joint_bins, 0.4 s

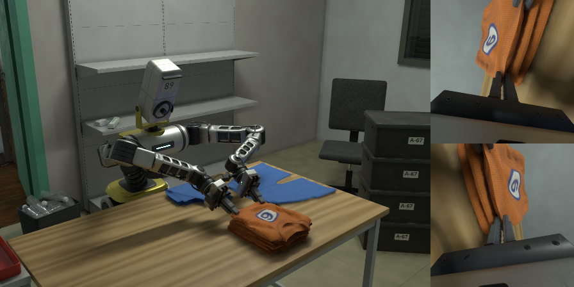R joints 112 21 -122 103 -146 58 19, 595 -45 59, 88 11 -47, 47 -1 88, 6. L joints 94 37 -100 107 28 -58 -3, 600 88 60, 87 -18 -46, -46 1 -89, 6. Torso joints 229. Base. Camera 1604 -1069 778, -70 65 -30, 68 74 0

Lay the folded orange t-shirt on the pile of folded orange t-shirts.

130 128 128 128 132 127 125 35 130 128 129 128 135 128 125 41 128 128 128 128
